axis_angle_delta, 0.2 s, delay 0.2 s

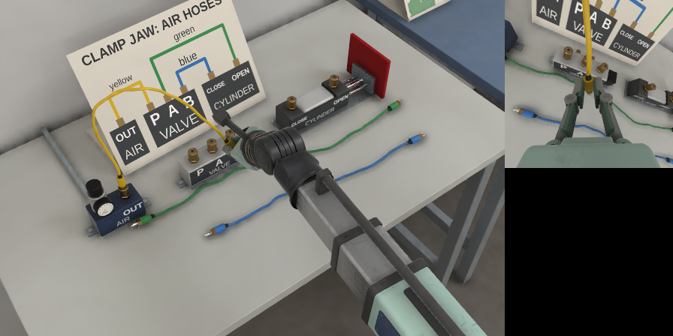R 710 -464 151, 64 -42 -64, -22 -90 37, 14. Base. Camera 275 304 1097, 30 -58 -76, -91 -42 -3

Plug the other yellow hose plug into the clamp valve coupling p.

position: 7.3 1.3 0.0; rotation: 0.34 -0.89 -0.30 26.0; gripper: 0.0
base: 0.0 0.0 0.0
